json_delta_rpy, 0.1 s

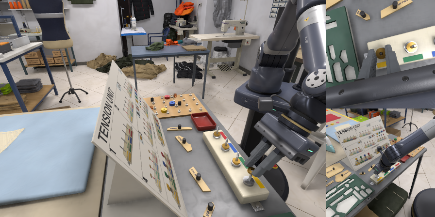R 661 144 84, 41 -30 -86, -59 -80 0, 19. Base. Camera 1023 185 419, -64 -58 -50, -66 75 -2

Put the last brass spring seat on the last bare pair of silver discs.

{"arm": {"position": {"x": 0.1, "y": 0.0, "z": -4.9}, "grip": 0.12}}
